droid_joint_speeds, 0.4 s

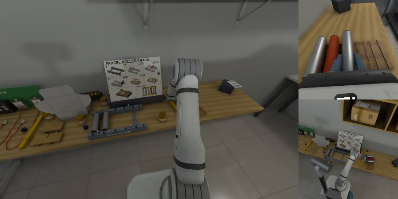R joints 12 45 104 -91 48 -37, 624 -284 49, 20 -80 -57, -97 -24 -1, 36. Torso joints 515. Base. Head -9 43. Camera 6 137 692, 73 -12 -68, -16 -99 0

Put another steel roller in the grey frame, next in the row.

[-0.21, -0.38, 0.37, -0.11, -0.07, -0.01, 1.00, 0.000, 0.000, 0.000, 0.000, 0.00, 0.00]
